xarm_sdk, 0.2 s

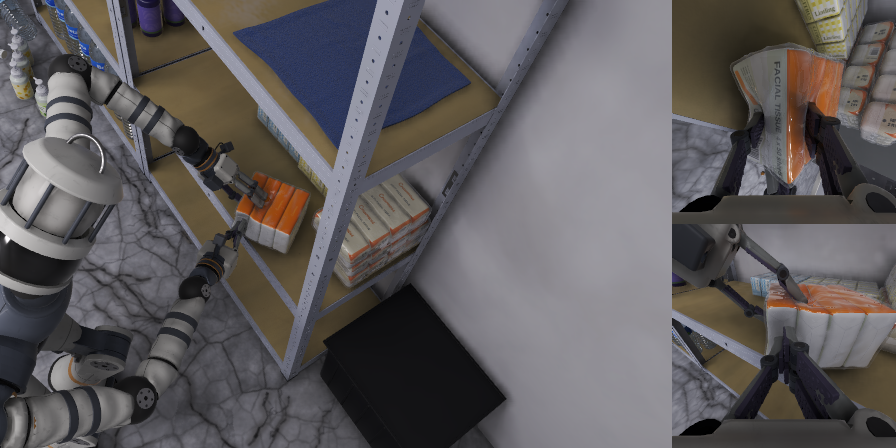R 366 388 70, 22 94 -27, 97 -23 0, 0. L 379 466 87, 73 -9 -68, 68 -8 73, 49. Camera 509 -371 1377, 6 53 -84, 98 14 16
right.set_servo_cartesian([365.6, 388.3, 69.8, -179.1, -74.4, 75.9])
right.set_gripper_position(0)
left.set_servo_cartesian([379.1, 465.7, 86.8, 133.1, 0.0, 83.1])
left.set_gripper_position(345)

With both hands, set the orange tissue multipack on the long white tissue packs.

right.set_servo_cartesian([365.9, 390.6, 96.4, -179.3, -74.5, 76.1])
right.set_gripper_position(1)
left.set_servo_cartesian([377.8, 461.8, 107.9, 130.0, -0.1, 82.6])
left.set_gripper_position(324)
